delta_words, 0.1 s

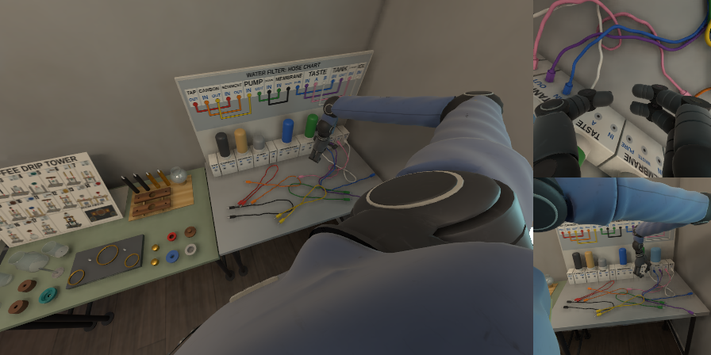R 315 800 794, 13 97 20, -63 24 -74, 26, tips 0 -25 158, 15 24 160, -15 24 160. Base. Head -34 52. Camera 904, 0 79 62, 100 0 0

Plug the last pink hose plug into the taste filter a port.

R left 33 down 1 near 28 tipnear 3 ccw 17 tipleft 2 close 1t500500500i500500500m500500500 B500500500
